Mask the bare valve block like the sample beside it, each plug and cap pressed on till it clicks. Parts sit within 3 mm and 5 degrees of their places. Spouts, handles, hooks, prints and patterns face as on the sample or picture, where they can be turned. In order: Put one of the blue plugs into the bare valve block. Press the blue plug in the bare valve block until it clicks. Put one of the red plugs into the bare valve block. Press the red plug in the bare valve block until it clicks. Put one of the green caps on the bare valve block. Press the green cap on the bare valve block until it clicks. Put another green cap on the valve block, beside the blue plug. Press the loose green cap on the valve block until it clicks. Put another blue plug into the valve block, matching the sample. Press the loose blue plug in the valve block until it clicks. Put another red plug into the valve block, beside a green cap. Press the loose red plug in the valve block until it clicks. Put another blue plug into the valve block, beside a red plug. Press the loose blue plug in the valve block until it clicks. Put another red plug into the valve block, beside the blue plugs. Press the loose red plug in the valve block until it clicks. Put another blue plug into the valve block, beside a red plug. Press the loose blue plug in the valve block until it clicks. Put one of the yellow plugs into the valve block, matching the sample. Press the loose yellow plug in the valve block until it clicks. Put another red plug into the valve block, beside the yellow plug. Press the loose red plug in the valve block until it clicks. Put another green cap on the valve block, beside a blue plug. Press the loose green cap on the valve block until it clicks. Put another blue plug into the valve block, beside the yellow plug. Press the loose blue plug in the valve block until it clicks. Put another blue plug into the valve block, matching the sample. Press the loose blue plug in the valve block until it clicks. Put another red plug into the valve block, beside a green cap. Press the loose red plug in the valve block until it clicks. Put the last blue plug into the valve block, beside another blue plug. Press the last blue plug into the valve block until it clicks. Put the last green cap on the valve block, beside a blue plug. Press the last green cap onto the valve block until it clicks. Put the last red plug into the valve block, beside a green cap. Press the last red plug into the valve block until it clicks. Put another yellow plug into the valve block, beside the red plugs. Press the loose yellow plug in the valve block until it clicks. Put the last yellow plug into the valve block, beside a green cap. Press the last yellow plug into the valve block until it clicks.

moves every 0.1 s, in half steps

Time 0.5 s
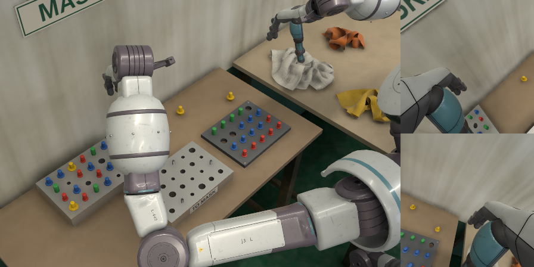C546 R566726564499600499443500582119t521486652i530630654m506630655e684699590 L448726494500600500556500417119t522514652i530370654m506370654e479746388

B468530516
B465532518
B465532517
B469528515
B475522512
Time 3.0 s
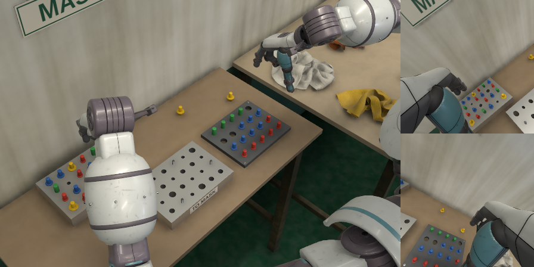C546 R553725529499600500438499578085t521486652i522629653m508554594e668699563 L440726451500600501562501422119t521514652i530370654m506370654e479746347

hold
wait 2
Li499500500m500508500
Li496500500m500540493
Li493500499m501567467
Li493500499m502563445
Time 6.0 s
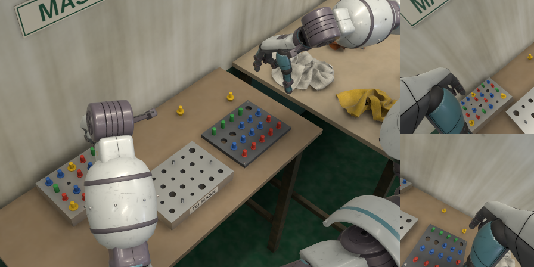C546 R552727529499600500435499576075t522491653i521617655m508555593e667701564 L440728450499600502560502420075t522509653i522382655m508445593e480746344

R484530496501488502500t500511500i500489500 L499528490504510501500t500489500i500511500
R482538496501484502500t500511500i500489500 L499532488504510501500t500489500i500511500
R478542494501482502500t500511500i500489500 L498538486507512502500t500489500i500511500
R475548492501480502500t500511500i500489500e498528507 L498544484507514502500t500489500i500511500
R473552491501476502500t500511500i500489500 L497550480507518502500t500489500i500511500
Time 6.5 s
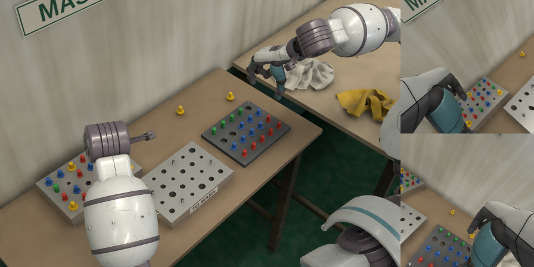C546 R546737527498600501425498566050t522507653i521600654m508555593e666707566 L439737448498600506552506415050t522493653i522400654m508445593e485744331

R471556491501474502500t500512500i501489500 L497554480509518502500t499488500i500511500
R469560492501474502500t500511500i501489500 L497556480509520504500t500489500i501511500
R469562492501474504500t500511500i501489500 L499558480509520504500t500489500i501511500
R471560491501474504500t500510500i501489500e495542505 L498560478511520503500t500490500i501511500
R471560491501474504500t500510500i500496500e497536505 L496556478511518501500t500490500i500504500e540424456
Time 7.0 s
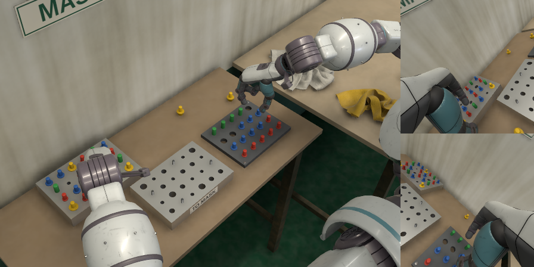C546 R539752525496600501412496547025t522524653i523584655m508554593e664718567 L439752443496599513536514408025t522476653i523416655m508446593e497725312

R471554491501476502500t500510500i500496500 L497552480509518502500t500490500i500504500e528458472
R473554493501478502500t500506500i500501500 L497550482507516502500t500494500i500499500e520480480
R473546493501480502500t500507498i501490498m500500499 L496542485507514502500t501493498i502510498m500500498
R480542493499482502500t500499500i500499500m500500501 L498538486507514502500t500501500i500501500m501500500
R482536494499484502500t500502500 L499534488507512502500t500498500m500500501
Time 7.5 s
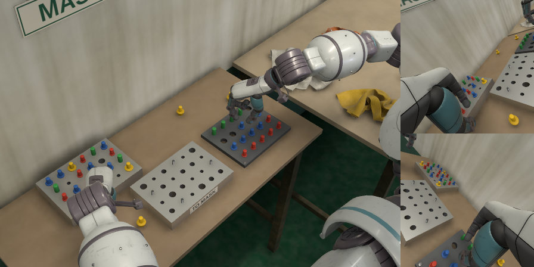C546 R532765523495600501405495529010t522535652i524577654m508554592e662726568 L438763439496598520522520405010t522465652i524424654m508446592e502718307

R484532496501486502500t500506499i500497499m501500500 L497530488504510501500t500494499i500503499m500500501
R484526496501488502500t502522494i503480493m500500496 L497526490502508501500t502478494i503519494m500500496
R486522495501490502500t500500501i500501501m500500499 L498522492502508501500t500500501i500499501m499500500
R491518498501492502500t500501501i500501501 L501516496t500499500i500499500m500501500
R496514499t499490503i498513504m500500502 L501512498502504499500t499511503i498487503m500500502
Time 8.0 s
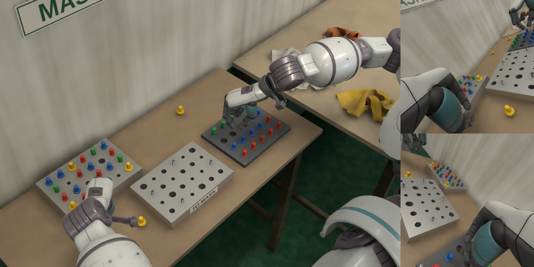C546 R528772522493600501402493519003t522541652i524574654m508554592e661732568 L438769437496597523515524404002t522459652i524426654m508446592e503718305

R498506501500498500500t499495501 Lt499505501i499494501
Rm500500501
hold
hold
R501522498
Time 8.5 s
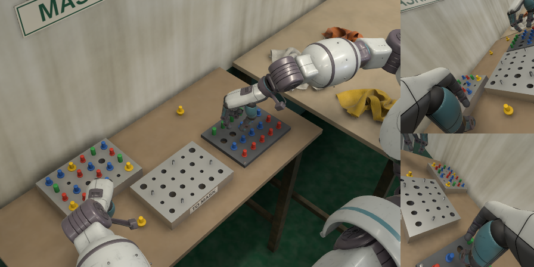C546 R528772522493600501402493518010t521536653i523579655m508554593e660732568 L438770437497597524514524404010t521464653i523420655m509446593e503718305

R501544496e507520502
R501564496e504530501
R499564496e504532501
R501562496e502534499
R501550498e502528499
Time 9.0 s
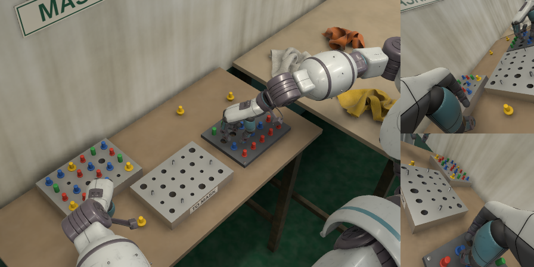C546 R528788521494600501402493518010t521536653i523579655m508554593e661739568 L438770437497597524514524404010t521464653i523420655m509446593e503718305

R500536500e502520499 L499500498
R500526500
R500514500
hold
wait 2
Rt500504500i500497500
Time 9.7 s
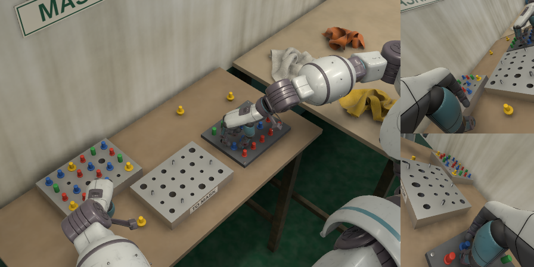C546 R528792521493600501402493518010t521536653i523579655m508554593e661743568 L438770437497597524514524404010t521464653i523420655m509446593e503718305

Rt500505500i500496500
Rt500505500i500496500
Rt500504500i500495500
Rt500504500i500495500
Rt500504500i501495500
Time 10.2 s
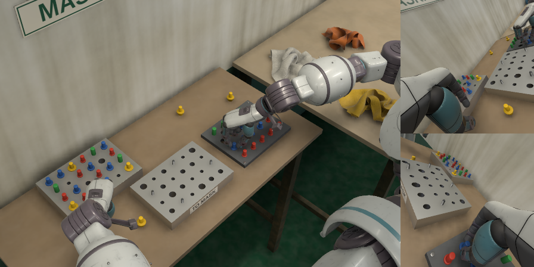C546 R528792521493600501402493518001t521542653i524573655m508554593e661743568 L438770437497597524514524404010t521464653i523420655m509446593e503718305

Rt500500499i500499500
Rt501503499i501496499m500500498
Rt501504498i501496498m500499496
Rt501505499i501495498
R500498500t500505499m500500496
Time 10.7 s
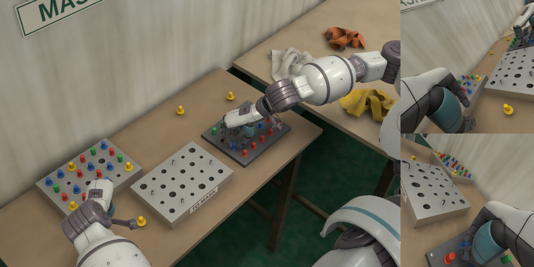C546 R528792521493600501402493518000t522543653i524572655m508554589e661743568 L438770437497597524514524404010t521464653i523420655m509446593e503718305

R500492500i500496499m500500496
R500484500m500500496
R500478500m500500496
R500468500
R500458500
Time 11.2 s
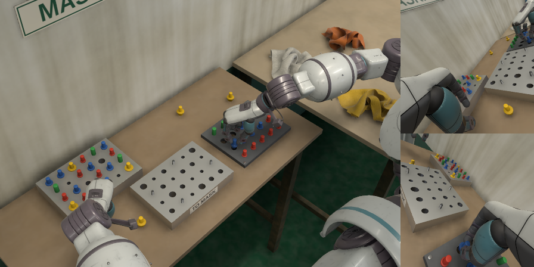C546 R528787521493600501402493518000t522543653i524572655m509554584e661741568 L438770437497597524514524404010t521464653i523420655m509446593e503718305

R491446488e485466500
R477440469e462460496
R460446444e440464491
R444468422e412476482
R435486410e398484475
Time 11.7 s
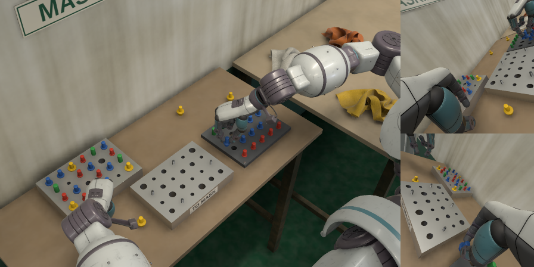C546 R519775509493600501402493518000t522543653i524572655m509554584e649732566 L438770436496597524514524404010t521464653i523420655m509446593e503718305

R434498406e395492470
R434498408e398498467
R436498407e399496461
R436500405e399496454
R434498406e402492449
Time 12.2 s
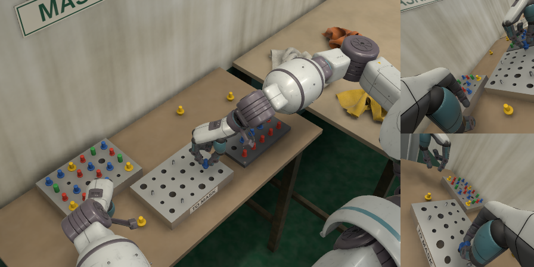C546 R502775485494600501402494518000t522543653i524572655m509554584e622731556 L438770437496597524514524404010t521464653i523420655m509446593e503718305

R434500406e402496443
R434500406e405496438
R436500407e413496438
R437500409e419496437
R443504416e428500438
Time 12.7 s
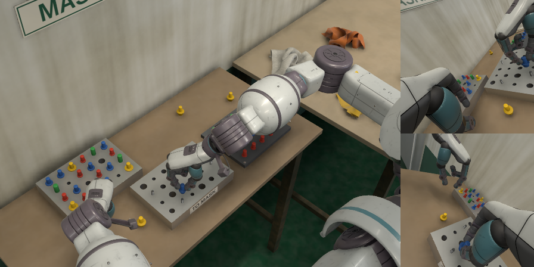C546 R485775461494600501402494518000t522543653i524572655m509554584e598729540 L438770437497597524514524404010t521464653i523420655m509446593e503718305

R452514430e443506447
R467522453e461512463
R484528479e483516484
R497524497
R501512502
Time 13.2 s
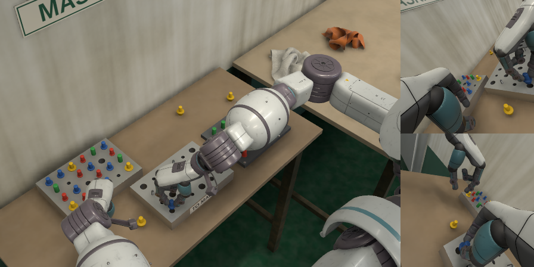C546 R480780453494600501402494518000t522543653i524572655m509554584e589732532 L438770437497597524514524404010t521464653i523420655m509446593e503718305

hold
hold
hold
hold
R501506498
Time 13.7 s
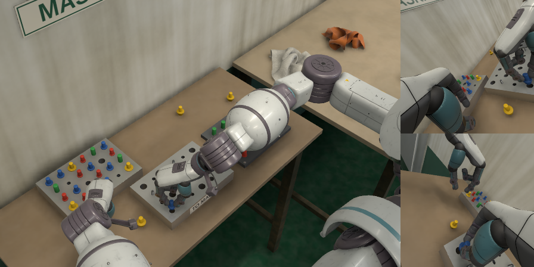C546 R479780453494600501402493518000t522543653i524572655m509554584e589732532 L438770437497597524514524404010t521464653i523420655m509446593e503718305

R501512498
R501516498
R499516498
R500516500
R500514500
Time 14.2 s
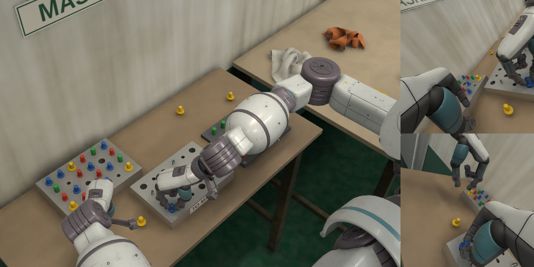C546 R480784452494600501402493518000t522543653i524572655m509554584e589734532 L438770437497597524514524404010t521464653i523420655m509446593e503718305

R500510500
hold
hold
hold
Rt500502500i500498500
Rt501500500i500499500
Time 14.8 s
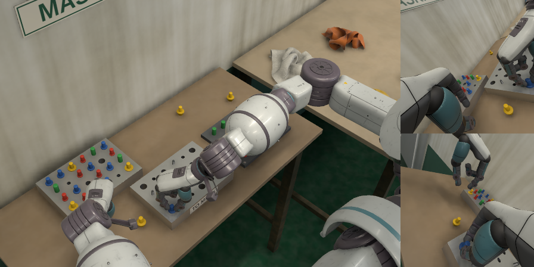C546 R480785452494600501402493518000t522543653i524573655m509554584e589735532 L438770437497597524514524404010t521464653i523420655m509446593e503718305

Rt500499500i500501500
hold
Rt500499500i500501500
Rt500499500i500502500
Rt500495500i499505500m500500501
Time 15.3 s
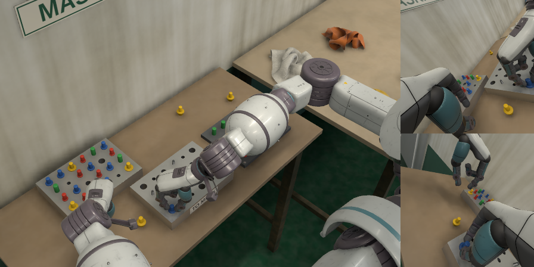C546 R480785452494600501402493518002t522541653i524574655m509554584e589735532 L438770437497597524514524404010t521464653i523420655m509446593e503718305

Ri499505500m500500503
Ri499504500m500501505
Rm500501505
Rt500499500i500501500m500501504
Rm500500503
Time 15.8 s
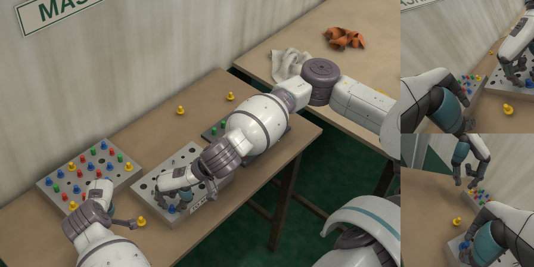C546 R480785452494600501402493518010t522537653i523579655m509555589e589735532 L438770437497597524514524404010t521464653i523420655m509446593e503718305

R500486500501500504500m500500502
R498464501502500506500m500500502e503478503
R488456503500500508500m500500502e500476500
R474472503501500510500e497488497
R470498504502500508500
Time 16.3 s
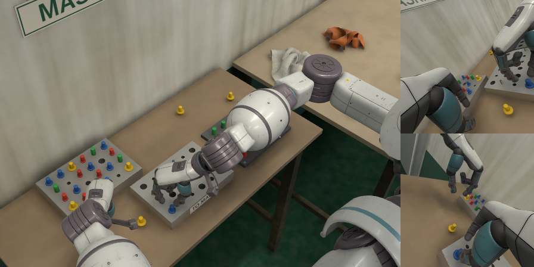C546 R477778453488599502402488518010t521536653i523580655m509555592e589732532 L438770436496597524514524404010t521464653i523420655m509446593e503718305

R482518503501500504500
R496528501
R504534501
R502538501
hold
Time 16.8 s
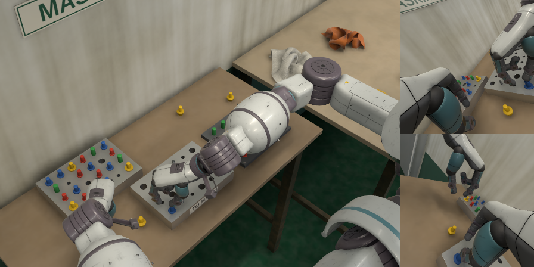C546 R476780452486599502403486518006t521541652i523580655m509555593e588734531 L439770436496597524514524404010t521464653i523420655m509446593e503718305

R493522504t501494502
R489498505t501493503e500492500
R489486505t501492503e497486497
R494488502e500490500
Rt500500499
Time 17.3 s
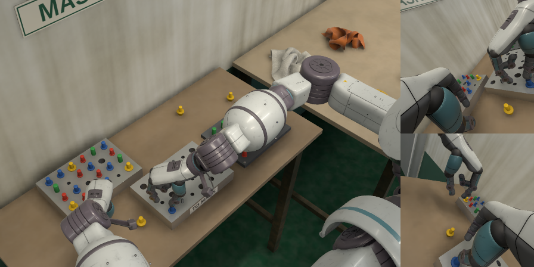C546 R474779453487599502403487518014t522533654i523580655m509555593e588732531 L437771437497597524514524404010t521464653i523420655m509446593e503718305

Rt500503499
hold
R506494507
R517486518
R537482538
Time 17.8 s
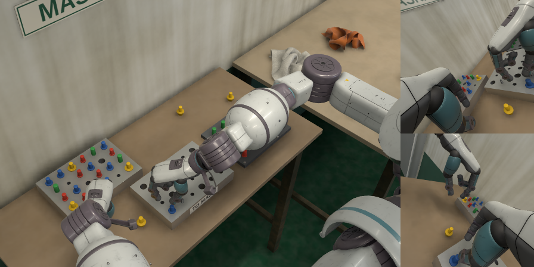C546 R476777454486599502403486518011t522536654i523580655m509555593e590732533 L438770436497597524514524404010t521464653i523420655m509446593e503718305

R559490559499500498500e560494556
R573498574499500496500e573496564
R578500577e584498569 L501500502
R578502575499500496500e582502561
R576502575499500496500e588500559
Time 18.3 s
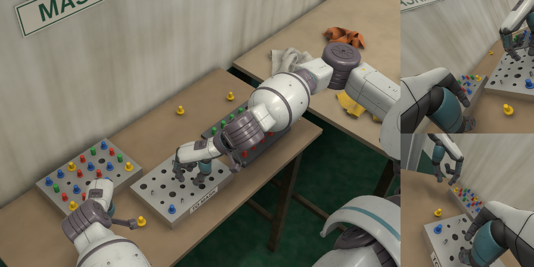C546 R493776472487599502403487518011t522536654i523580655m509555593e608731548 L438770437497597524514524404010t521464653i523420655m509446593e503718305

R576502575e591500555
R578500577499500496500e594498550
R578500577498500494500e597500547
R576500577e601502544
R576502575e601502537
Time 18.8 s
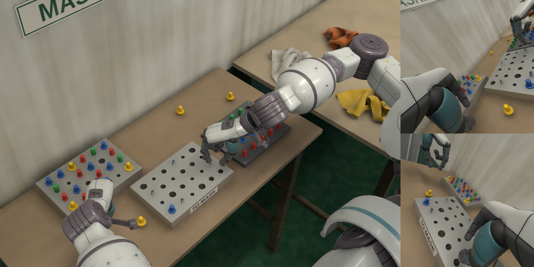C546 R513776491490599501402490518011t522536654i523580655m509555593e633732561 L438770437497597524514524404010t521464653i523420655m509446593e503718305

R576500575501500496500e602502533
R575506573e602502527
R573516572499500496500e603506522
R562530562499500496500
R548546549499500496500
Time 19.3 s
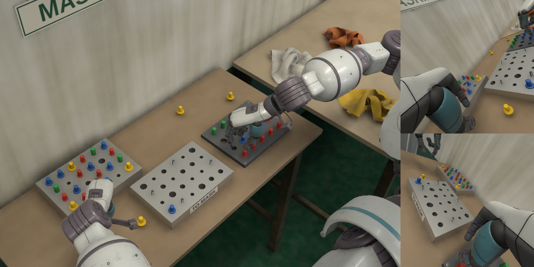C546 R532779509492600501402492518011t522536654i523580655m509555593e659734568 L438770437497597524514524404010t521464653i523420655m509446593e503718305

R529552532
R514554515
R505546503
R499536498
R499522498e500506500
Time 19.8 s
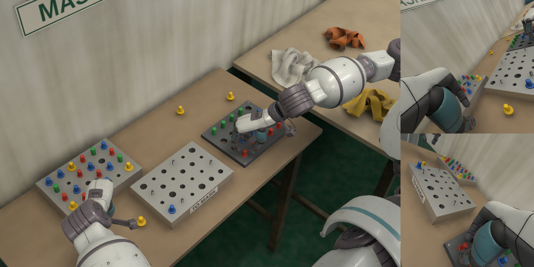C546 R536791514493600501402493518011t522536654i523580655m509555593e665741568 L438770437497597524514524404010t521464653i523420655m509446593e503718305

R500510500
hold
hold
hold
Rt499504500i500496500
Rt500506500i501494500
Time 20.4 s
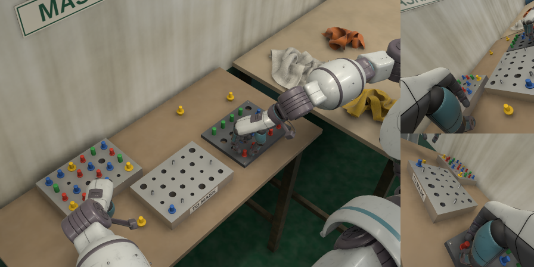C546 R536792514493600501402493518008t521538654i523578655m509555593e665741568 L438770437497597524514524404010t521464653i523420655m509446593e503718305

Ri501494500
Rt500505500i501494500
Rt500505500i501494500
Rt499503500i500496500
Rt500504498i500496498m500499499
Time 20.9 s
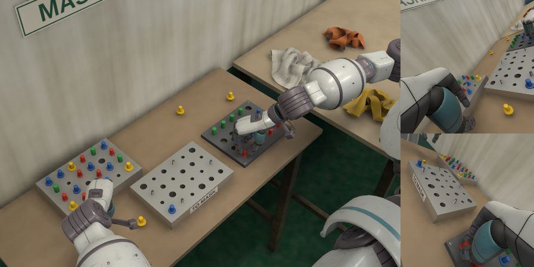C546 R536792514493600501402493518001t521542654i524572656m509555593e665741568 L438770437497597524514524404010t521464653i523420655m509446593e503718305

Rt500505498i500495498m500499496
Rt501508498i501493498
Rm500500496
R500498500m500500496
R500492500
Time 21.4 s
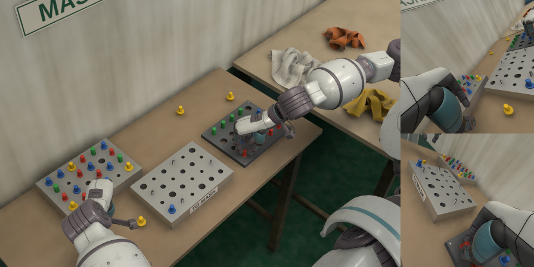C546 R536792514493600501402493518000t522544654i524572656m509554587e665741568 L438770437497597524514524404010t521464653i523420655m509446593e503718305

R500486500m500500496
R500478500
R500468500
R500456500
R490446492e483464498
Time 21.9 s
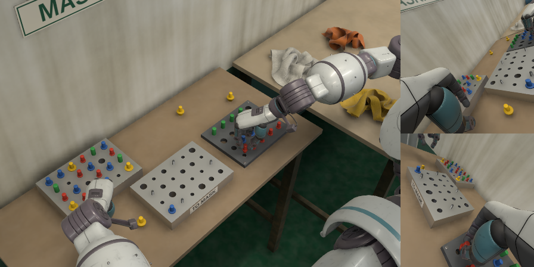C546 R536784513493600501402492518000t522544654i524572656m509554584e665738569 L438770437497597524514524404010t521464653i523420655m509446593e503718305

R472436479e457456495
R448440458e427460490
R428458440e400474483
R415480429e383480473
R410494427e382488467
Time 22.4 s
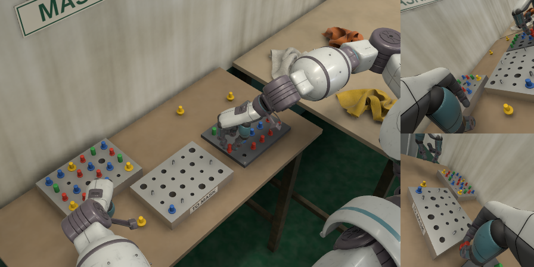C546 R520773500493600501402493518000t522544654i524572656m509554584e646729565 L438770437497597524514524404010t521464653i523420655m509446593e503718305

R410498427500500500500e387492464
R412500426e387498455
R412500426e392498452
R412498424e394496445
R412500426e400496442
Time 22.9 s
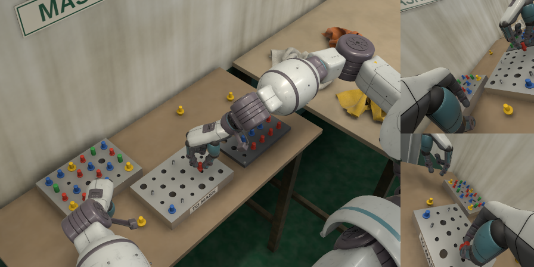C546 R497773481494600501402494518000t522544654i524572656m509554584e617728553 L438770437497597524514524404010t521464653i523420655m509446593e503718305

R410498427e405496438
R413502428e411500437
R413502428e414500432
R423510436e425504435
R436522447e443514447
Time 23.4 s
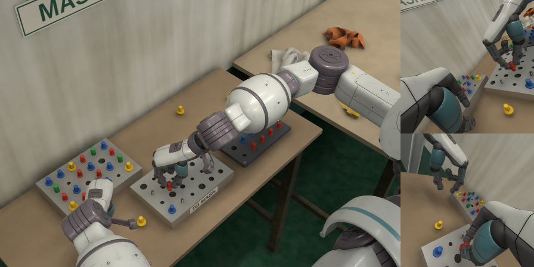C546 R476774463494600501402494518000t522544654i524572656m509554584e594727536 L438770437497597524514524404010t521464653i523420655m509446593e503718305

R458532466e464522466
R482536486e486520487
R496526499
R501514502
hold
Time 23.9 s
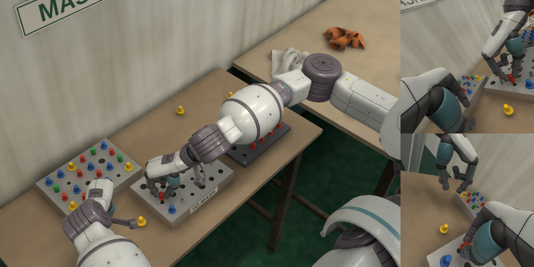C546 R472780460493600501402493518000t522544654i524572656m509554584e589731531 L438770437496597524514524404010t521464653i523420655m509446593e503718305

hold
hold
R500504500
R500510500
R500514500
